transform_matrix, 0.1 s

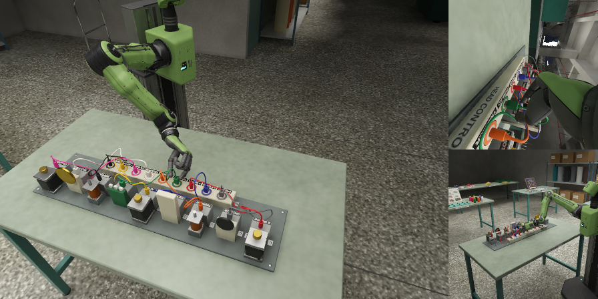R 532 -447 87, 35 -77 -53, 92 39 5, 12, tips 15 28 124, 15 66 125, 6 43 74, -10 40 66. Base. Camera 1111 -840 796, -50 56 -66, 75 66 -1
matrix: -0.168 0.921 0.351 0.532 0.503 0.386 -0.773 -0.447 -0.848 0.047 -0.529 0.087; gripper: 0.012; thumb: 0.015 0.028 0.124; index: 0.015 0.066 0.125; middle: 0.006 0.043 0.074; ring: -0.010 0.040 0.066
base: 0.000 0.000 0.000

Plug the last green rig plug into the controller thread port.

matrix: -0.172 0.918 0.358 0.532 0.502 0.394 -0.770 -0.447 -0.847 0.047 -0.529 0.090; gripper: 0.003; thumb: 0.015 0.033 0.124; index: 0.016 0.057 0.125; middle: 0.006 0.044 0.074; ring: -0.010 0.040 0.065
